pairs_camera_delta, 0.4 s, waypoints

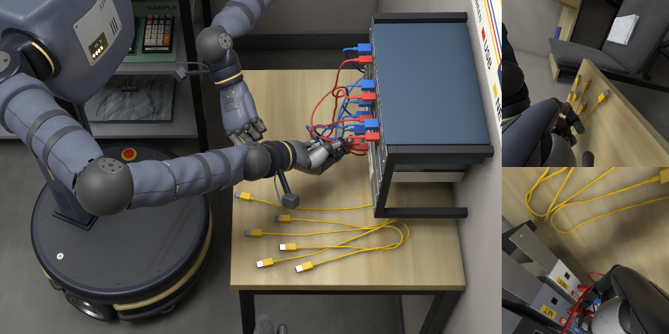R 195 -48 1523, 88 -47 7, 15 41 90, 0, tips 13 39 123, 16 56 125, 7 45 63, -10 42 56, -22 42 51. L 8 -59 1613, 52 50 69, 7 -84 55, 14, tips 17 -26 106, 17 -68 108, 7 -43 75, -10 -40 66, -21 -39 60. Camera 1394, -3 -55 -84

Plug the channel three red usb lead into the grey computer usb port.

R: position x=+3 y=-17 z=+12 rotation rx=+1.5 ry=+0.1 rz=+3.5 thumb thumb_x=+6 thumb_y=+31 thumb_z=-16 index index_x=+7 index_y=-33 index_z=-19 middle middle_x=+0 middle_y=+0 middle_z=+0 ring ring_x=+1 ring_y=-1 ring_z=+1 little little_x=+0 little_y=+0 little_z=+0 | L: position x=+0 y=+0 z=-1 rotation rx=+0.0 ry=+0.5 rz=+0.4 grip=+1 thumb thumb_x=+0 thumb_y=+0 thumb_z=+0 index index_x=+0 index_y=+0 index_z=+0 middle middle_x=+0 middle_y=+0 middle_z=+0 ring ring_x=+0 ring_y=-1 ring_z=+0 little little_x=+0 little_y=+1 little_z=+0
